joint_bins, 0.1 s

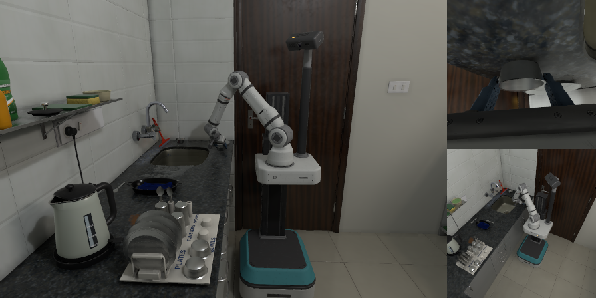R joints 118 37 116 -71 48 -38, -311 -361 868, -66 25 -70, -35 -94 0, 66. Torso joints 468. Base. Camera 1587 -224 1419, -96 -6 -29, -6 100 -2

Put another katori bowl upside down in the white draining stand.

128 125 129 130 128 125 146 128 128 128 128
